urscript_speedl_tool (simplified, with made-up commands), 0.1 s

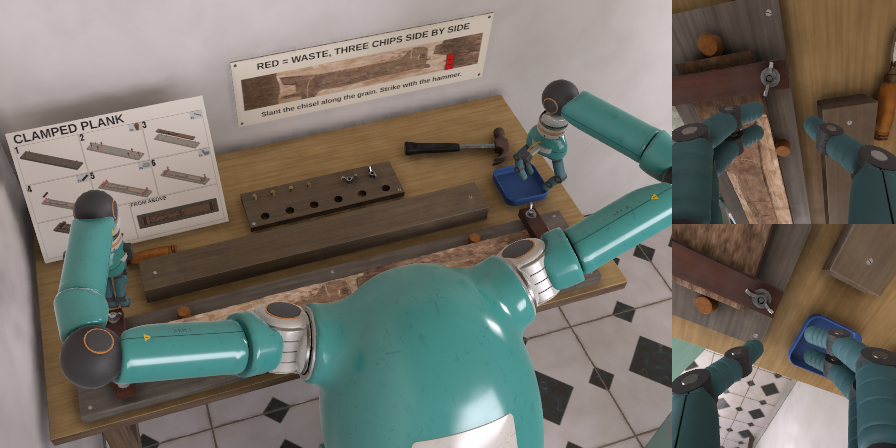R 451 1258 1185, 1 100 1, -70 0 71, 36, tips 0 -27 146, 12 26 146, -12 26 147. L -416 1263 887, -1 100 -1, -9 1 100, 36, tips 0 27 145, 12 -26 147, -12 -26 146. Base. Camera 1376, 0 77 64, 100 0 0

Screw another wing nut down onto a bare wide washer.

right: speedl(in_tool([0.051, 0.093, 0.003, 0.00, 0.00, -0.35]), a=5)
right: rq_move(195)
right: set_thumb([0.000, 0.057, 0.001])
right: set_index([0.000, -0.041, 0.011])
right: set_middle([0.000, -0.053, -0.001])
left: speedl(in_tool([-0.092, 0.066, -0.001, 0.00, 0.00, 0.00]), a=5)
left: rq_move(194)
left: set_thumb([0.000, -0.036, -0.003])
left: set_index([0.000, 0.055, 0.001])
left: set_middle([0.000, 0.051, 0.001])
set_base([0.000, 0.000, 0.00])
